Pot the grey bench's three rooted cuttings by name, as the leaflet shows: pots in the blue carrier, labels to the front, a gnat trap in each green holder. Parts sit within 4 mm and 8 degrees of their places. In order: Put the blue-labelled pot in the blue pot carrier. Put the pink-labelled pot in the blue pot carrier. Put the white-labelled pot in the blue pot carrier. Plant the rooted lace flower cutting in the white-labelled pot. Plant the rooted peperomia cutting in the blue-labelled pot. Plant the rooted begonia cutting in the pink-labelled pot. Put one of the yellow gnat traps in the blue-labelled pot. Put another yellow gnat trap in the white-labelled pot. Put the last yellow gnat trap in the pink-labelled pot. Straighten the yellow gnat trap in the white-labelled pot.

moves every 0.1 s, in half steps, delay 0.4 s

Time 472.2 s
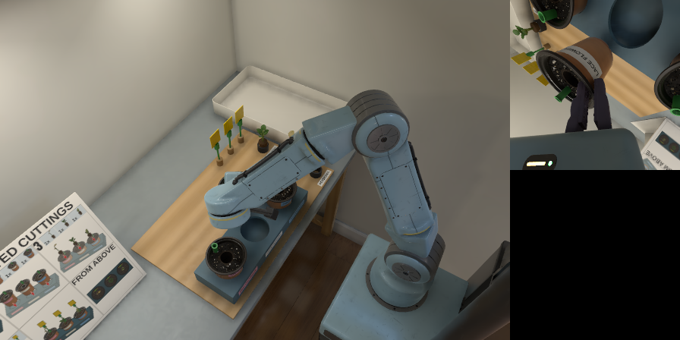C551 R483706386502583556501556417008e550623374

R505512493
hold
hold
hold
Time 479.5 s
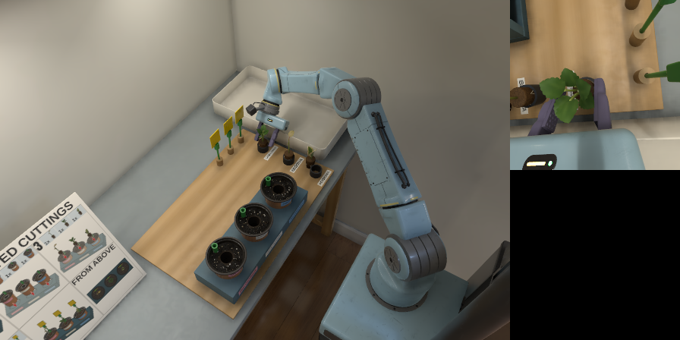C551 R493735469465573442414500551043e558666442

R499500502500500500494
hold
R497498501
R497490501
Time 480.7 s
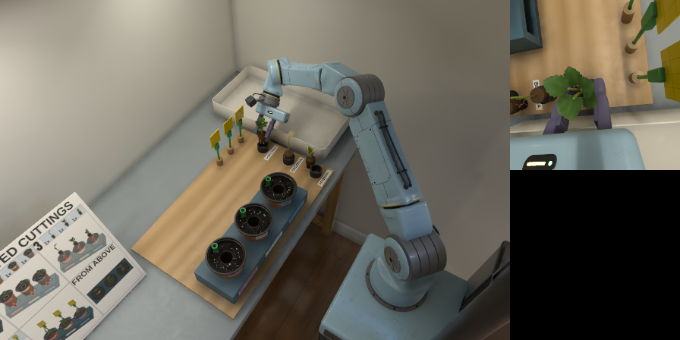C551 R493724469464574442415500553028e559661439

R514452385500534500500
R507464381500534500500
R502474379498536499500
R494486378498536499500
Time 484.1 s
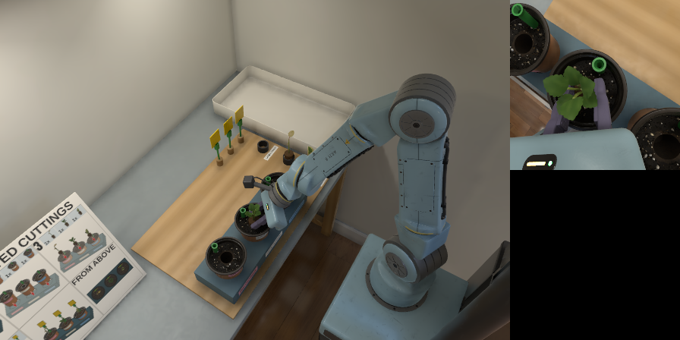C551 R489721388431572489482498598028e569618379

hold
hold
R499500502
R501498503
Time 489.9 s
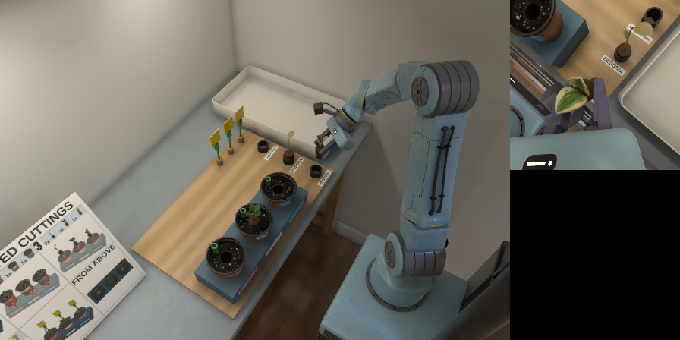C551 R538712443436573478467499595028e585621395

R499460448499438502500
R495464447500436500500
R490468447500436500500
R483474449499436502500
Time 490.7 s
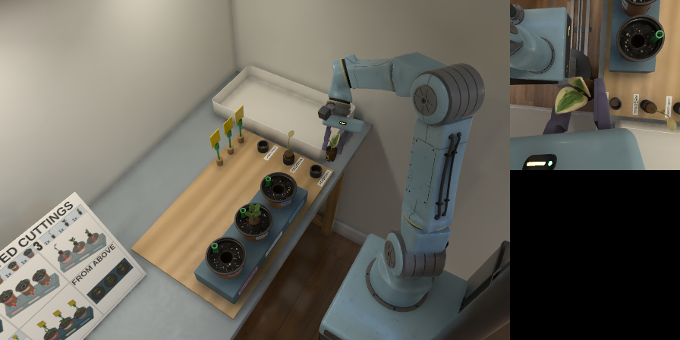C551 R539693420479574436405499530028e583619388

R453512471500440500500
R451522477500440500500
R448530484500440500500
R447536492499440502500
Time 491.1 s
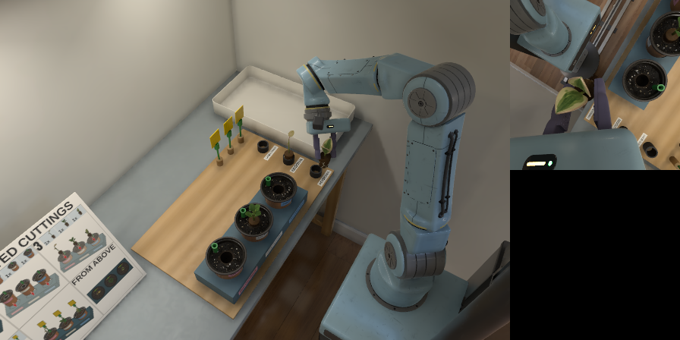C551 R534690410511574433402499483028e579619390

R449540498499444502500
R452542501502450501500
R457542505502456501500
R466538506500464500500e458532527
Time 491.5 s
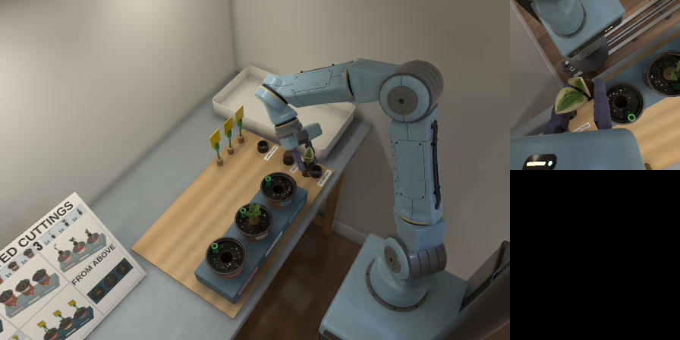C551 R523695405540573445420499440028e569624398

R474534505500472500500
R483526504502482501500
R492516503501490503500
R499508504
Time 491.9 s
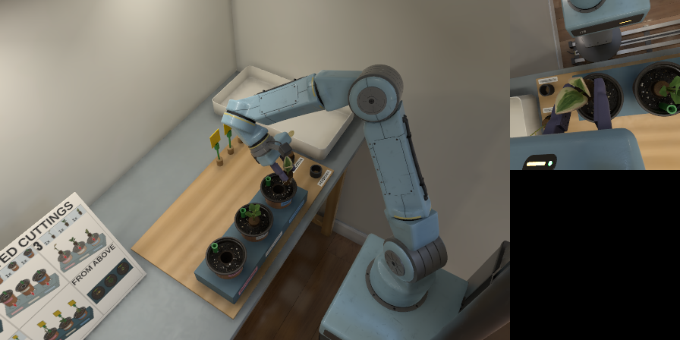C551 R513704405558574464449498414028e555632406

R499504502500498500500
hold
hold
R502506501501502498500
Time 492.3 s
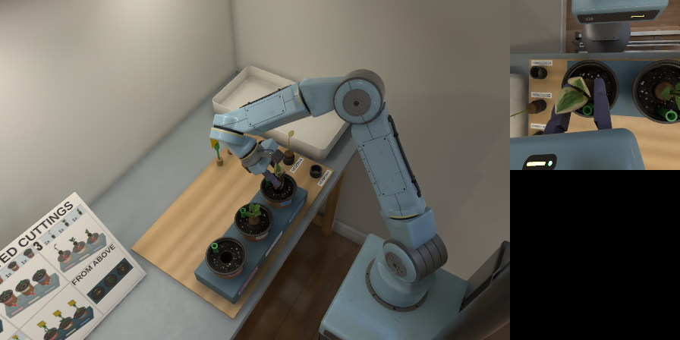C551 R509709406562574474463498407028e550636409

R502514501
R500524500499500497500
R500530500499500497500
R499532502
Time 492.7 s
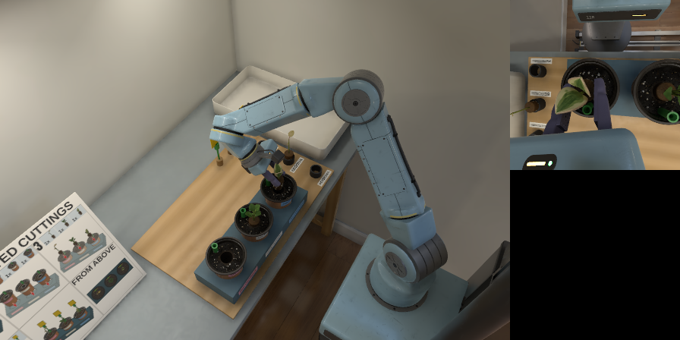C551 R508710406562574475464498407028e550637409

R500528500
R500522500
R500516500
R500510500
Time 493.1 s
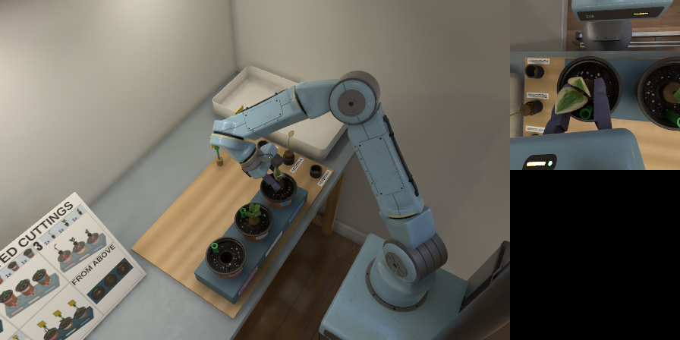C551 R509715407563573474463499407028e548639411

R500506500
hold
hold
hold
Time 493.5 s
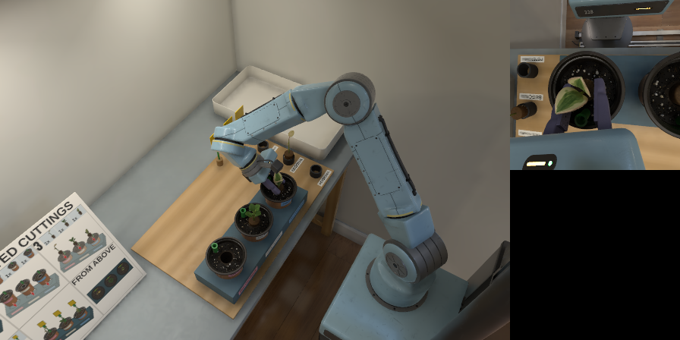C551 R509720407563573474463499407028e546641413

R500500500500500500510
R500500500500500500508
hold
hold
hold
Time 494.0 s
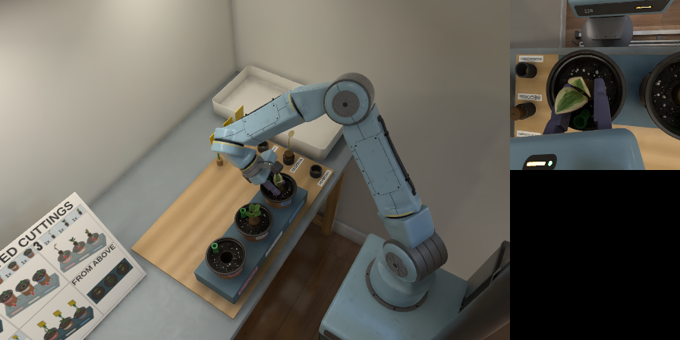C551 R509721407563573474463499407028e546641413

R498500499
R494496498
R490490498
R481478504500502500500
R468462511501504498500
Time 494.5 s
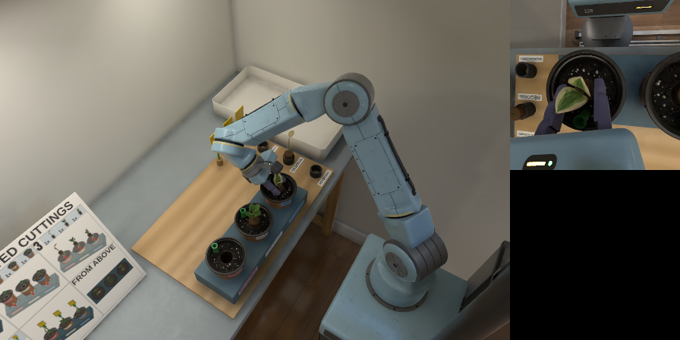C551 R509721407563573474463499407036e546641413

R464446522501516498500e493506502
R472432534500536500500e510502508
R492432548500554500500e529494513
R513444556501562498500
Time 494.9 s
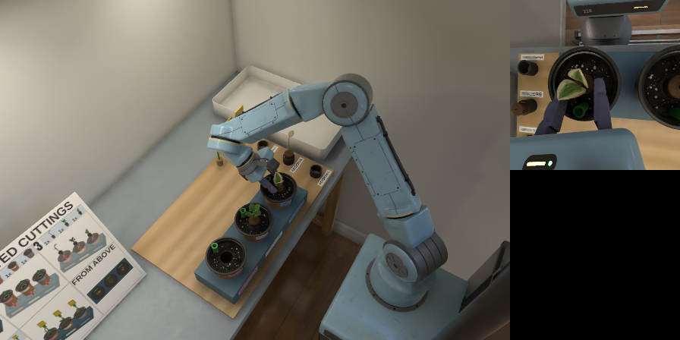C551 R505717407563573473462499408036e545641413

R529462558501564498500
R537474559500566500500
R540482558500564500500
R539490556500564500500
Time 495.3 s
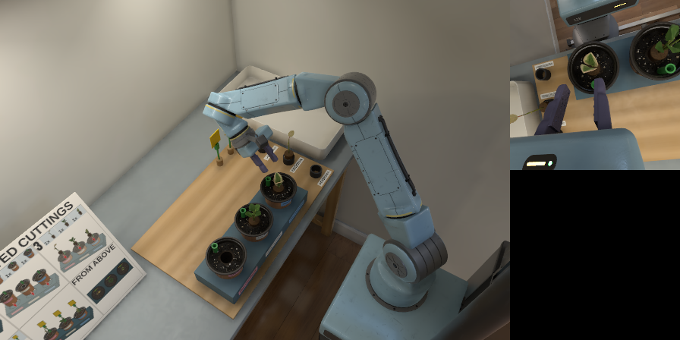C551 R501703415553573456436500423036e547641414

R536496552500564500500
R537502553501564498500
R537506553501564498500
R537510553500564500500
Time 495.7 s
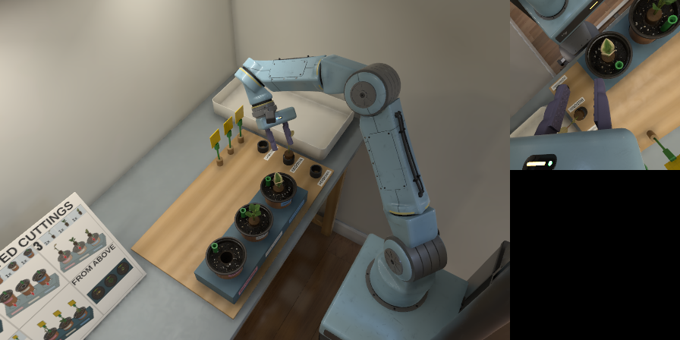C551 R508698428527573437408501462036e558638416

R535514554502562501500
R534520556503562499500
R534524556501564498500
R534532556500564500500
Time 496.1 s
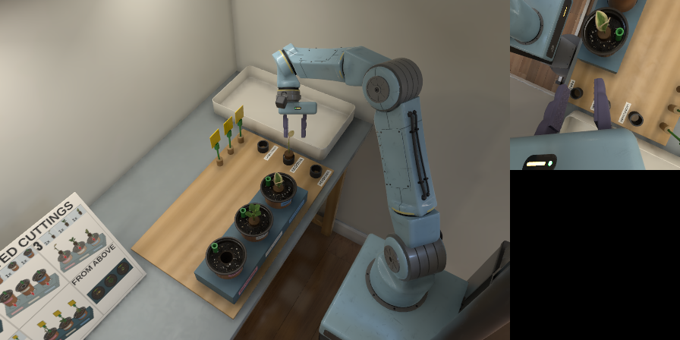C551 R516699440494573432401502510036e568635416

R530542555502562501500
R525554552503562499500
R514562542501558498500e510502506
R498566527501552498500
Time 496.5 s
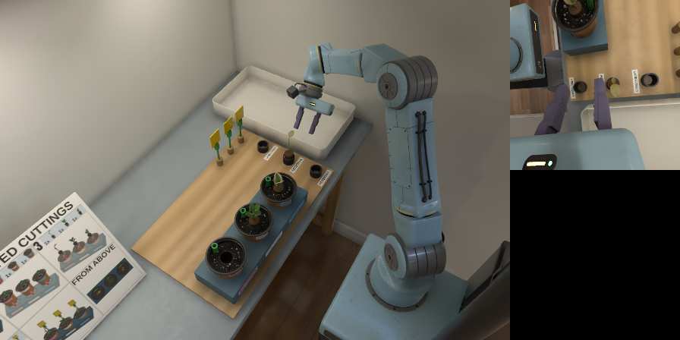C551 R524703452464574443417502555036e575632415

R487562512502542501500
R478550500502532501500
R478536496501524498500
R481526493501516498500
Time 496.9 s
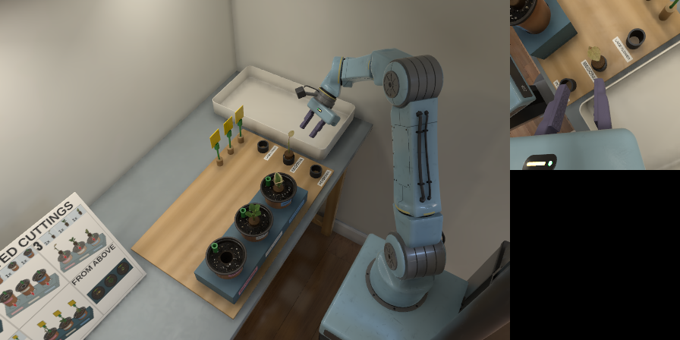C551 R528716462443574465450502586036e578632416

R489514496502508501500
R496506499
R498500499500500500500
hold
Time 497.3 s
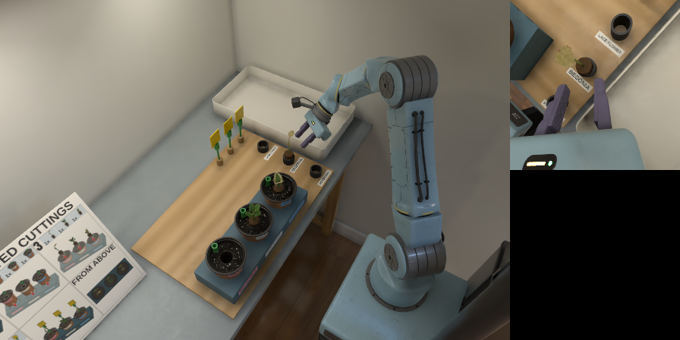C551 R524726463437575480471502596036e576633416

hold
R494506498500500500506
R487512495501500503500
R478520491500500504500
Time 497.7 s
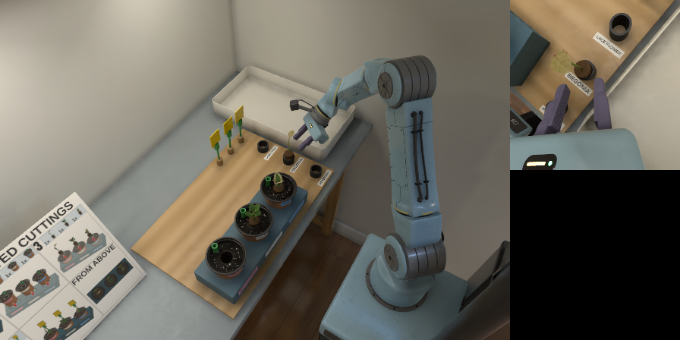C551 R523727462436575481473501596036e575633416

R472526489
R472528489501500503500
R478524490
R487516491
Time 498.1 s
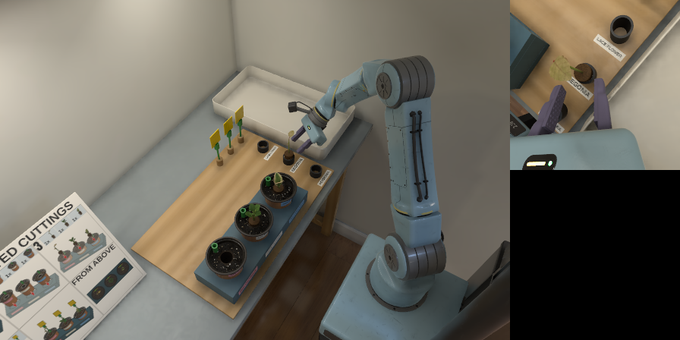C551 R521729462435574482473501596042e574633416

R493510491
hold
hold
hold
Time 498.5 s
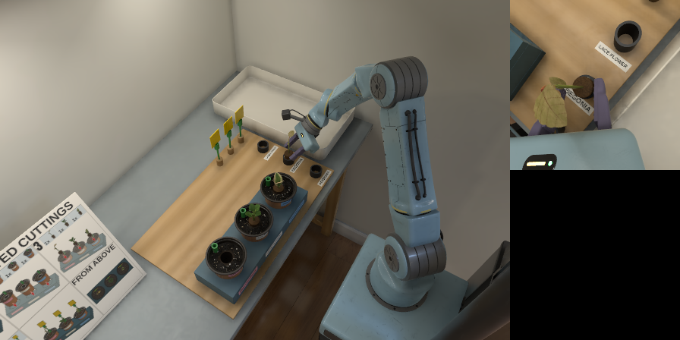C551 R516734459434573482473500596042e572636419

R500500500500500500483
hold
hold
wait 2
R499500502500500500495
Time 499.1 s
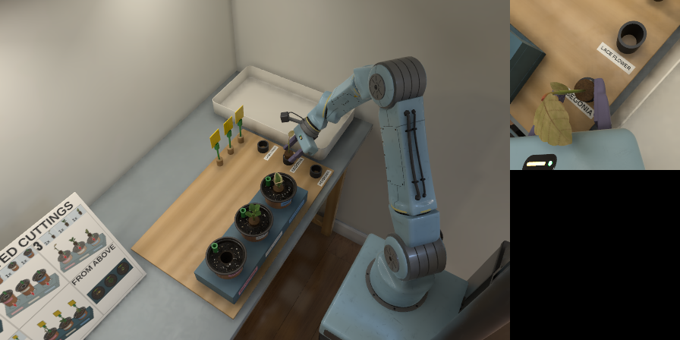C551 R515735458434573482473500596042e572636419

R499496502
R499488502
R500470500500500500500
R500452500
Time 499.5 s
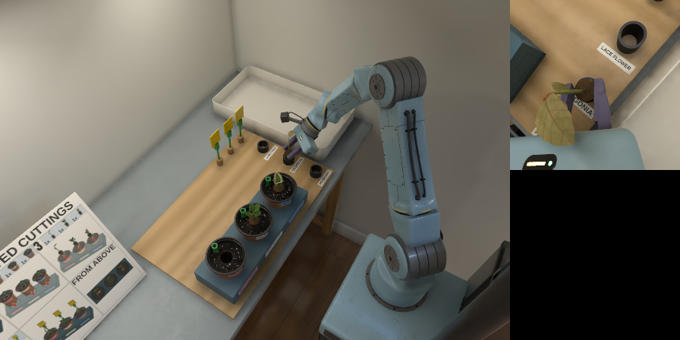C551 R515735458434573482473500596028e572636419

R504434489
R512420470
R516416446
R517420427
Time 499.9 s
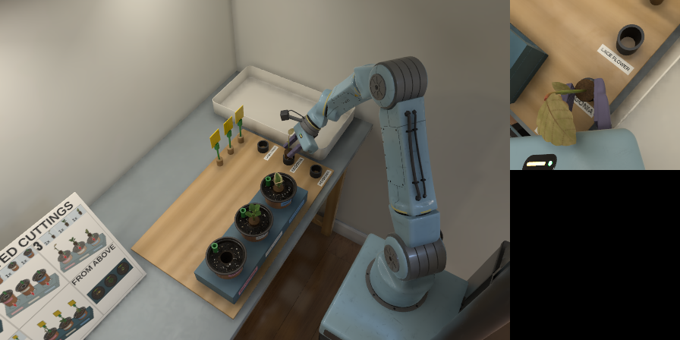C551 R515732458434573482473500596028e572635418

R514426409
R507434400
R496444393
R487452388
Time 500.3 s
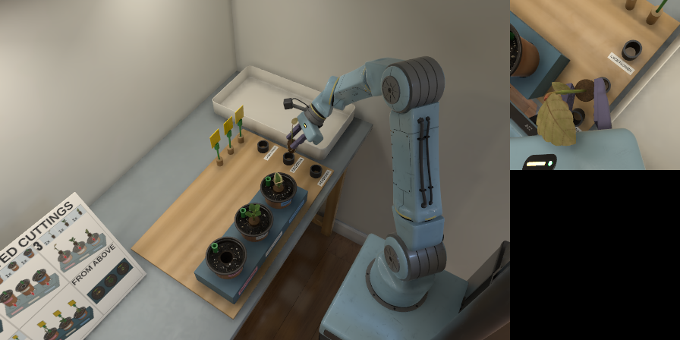C551 R517716452434573482474500596028e575626404

R479460387
R473468387
R464478388
R453486388500498500500
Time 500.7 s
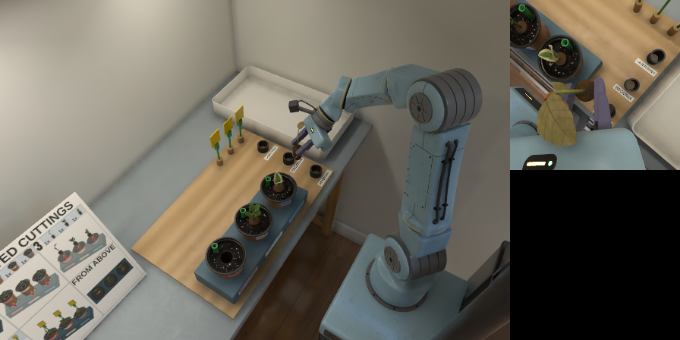C551 R519701431434573482474500596028e580617380

R446492391
R439500397
R432508403e496502481
R423516406
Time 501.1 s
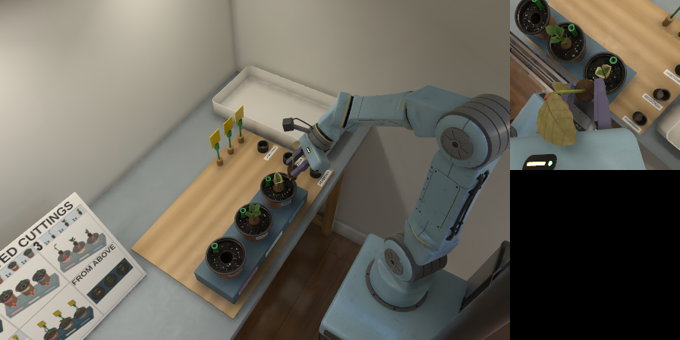C551 R513694406434573482474500596028e586614358

R419524415
R415532425
R420536439
R429538456499500502500
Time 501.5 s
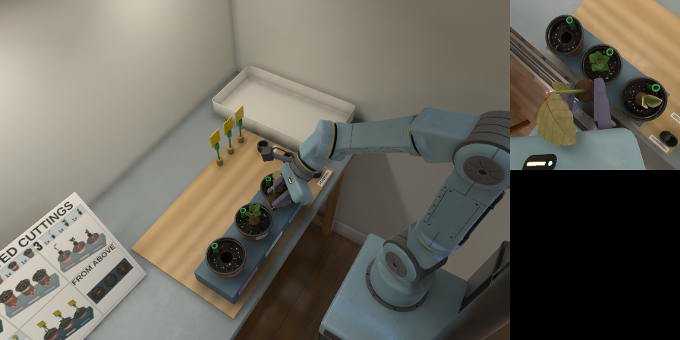C551 R500694383435574482473500596028e588614350

R441536471
R451534481
R468528490
R480520497
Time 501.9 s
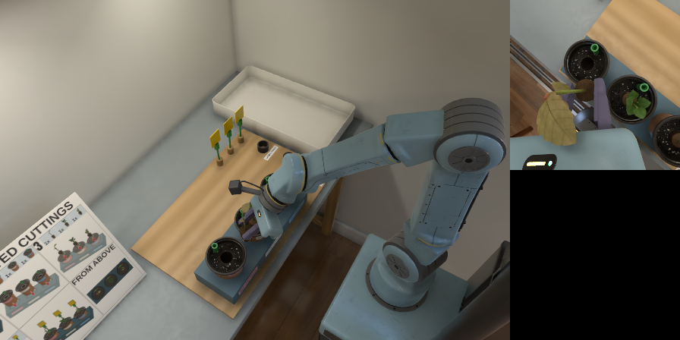C551 R483701367435574482473500596028e579614360

R491512501
hold
hold
hold
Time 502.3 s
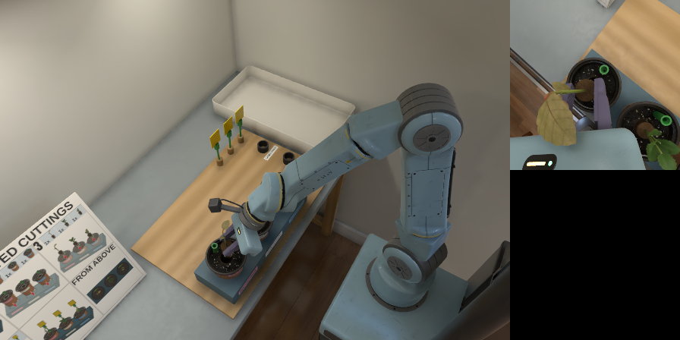C551 R473708362435573482473500596028e567617371

R499506502
R499514502
R500524500
R500530500
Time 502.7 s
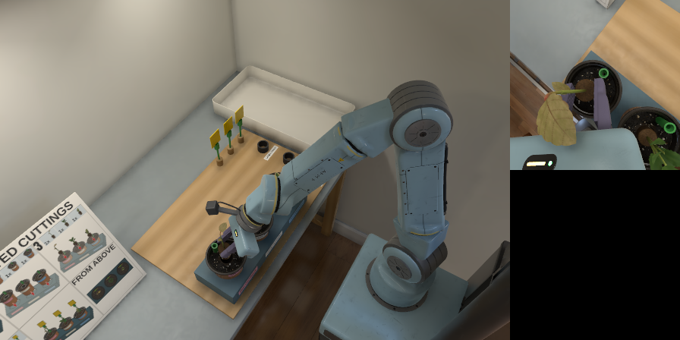C551 R472710362435573482473500596028e566618374

R500530500502498501500
R500528500
R500524500
R502520501
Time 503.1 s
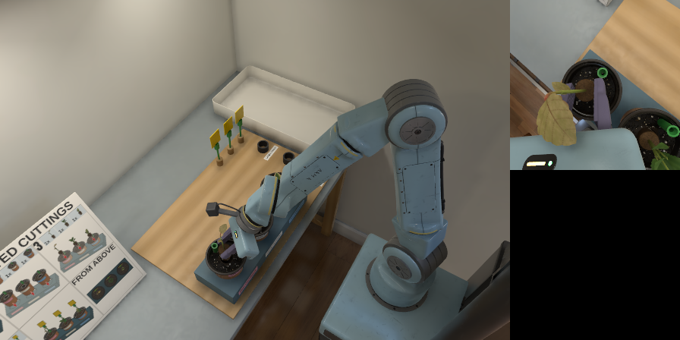C551 R472713362435573482473500596028e563618375

R502514501
R500510500
hold
R500502500
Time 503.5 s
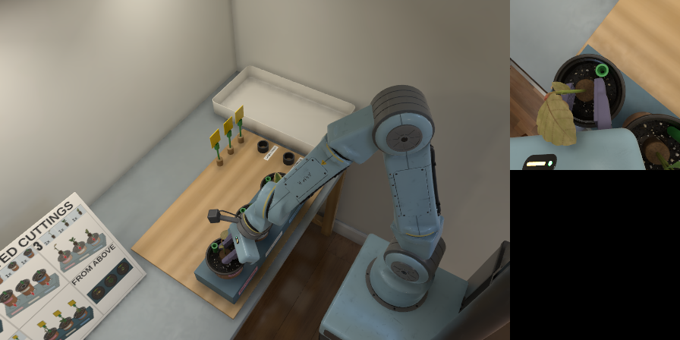C551 R471719362434573482472499596028e558620373

hold
hold
R500500500
hold
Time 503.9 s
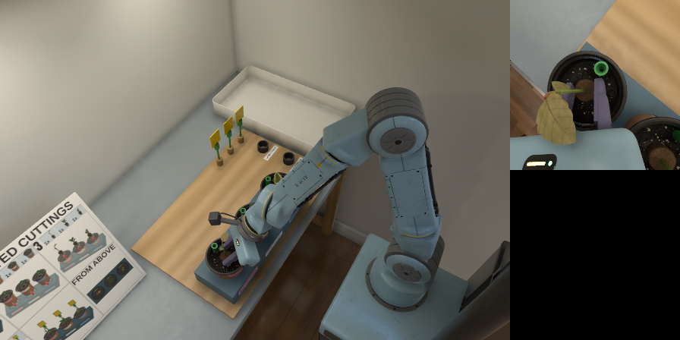C551 R472721362434573482472499596028e556620372

hold
hold
R500500500500500500510
R500500500500500500509
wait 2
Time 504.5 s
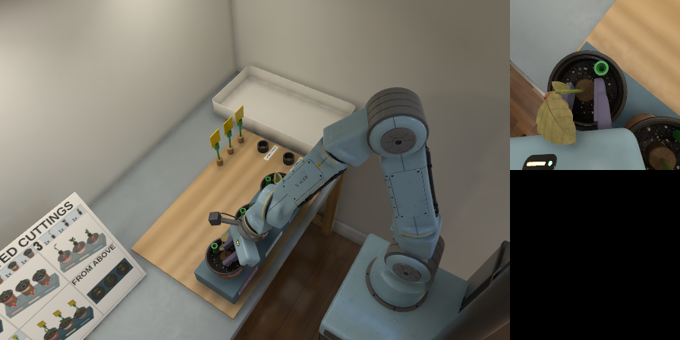C551 R472721362434573482472499596028e556620372

hold
R499500502
R501498503
R506494507
R514484508
R524470509
